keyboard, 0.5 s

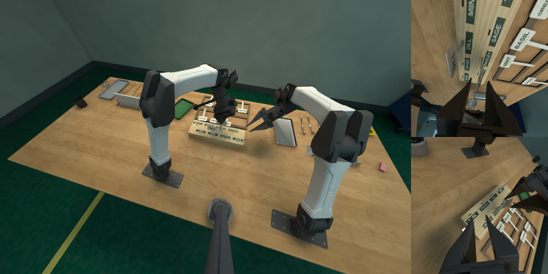R 204 486 404, -75 66 -6, -53 -54 65, 26. L 80 511 478, 40 91 -12, 28 0 96, 32. Camera 636, 0 81 59, 100 0 0

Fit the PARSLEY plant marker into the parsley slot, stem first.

L> a52 r49 w20 x1
